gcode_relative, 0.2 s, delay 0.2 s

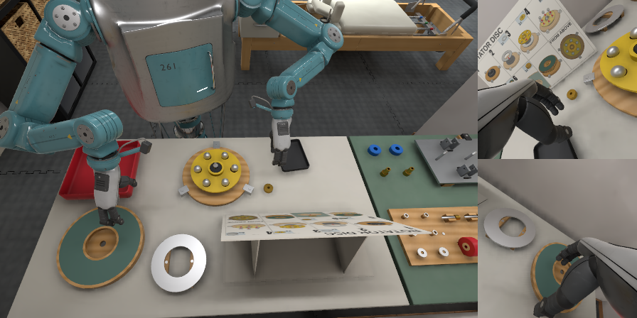R 438 -264 134, -14 10 -98, 80 -57 -18, 86, tips 15 -4 124, 21 98 125, 4 98 125. L 422 200 74, 1 0 -100, -97 24 -1, 33, tips 15 -23 125, 24 -71 126, 6 -71 126. Base. Camera 789 -115 736, -50 25 -83, 40 92 3

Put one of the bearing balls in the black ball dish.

T1 G91 G1 X0.0 Y0.0 Z0.0 A0.0 B0.0 C0.0 S86.3
T2 G91 G1 X-6.6 Y-42.2 Z1.4 A0.0 B0.0 C0.0 S33.0
